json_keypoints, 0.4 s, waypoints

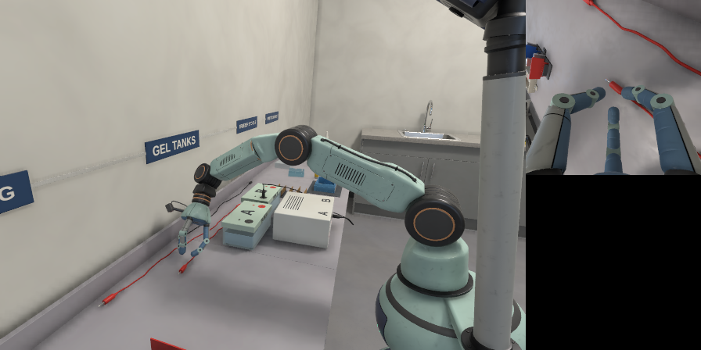R 618 46 54, -2 64 -77, 0 -77 -64, 28, tips 0 -22 147, 19 11 147, -19 11 146. Base. Camera 163 737 542, 28 -91 -29, -95 -31 3
{"arm": {"points": [620.1, -30.7, 145.9, 617.7, 64.5, 69.0, 617.9, 27.7, 38.4], "thumb": [0.0, -21.6, 146.9], "index": [19.3, 10.7, 146.6], "middle": [-18.9, 11.3, 146.4]}, "base": [0.0, 0.0, 0.000]}

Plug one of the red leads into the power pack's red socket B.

{"arm": {"points": [617.4, -10.5, 112.8, 615.4, 84.7, 35.9, 615.5, 48.0, 5.3], "thumb": [0.0, -20.1, 146.9], "index": [17.8, 10.2, 146.6], "middle": [-17.3, 10.3, 146.4]}}
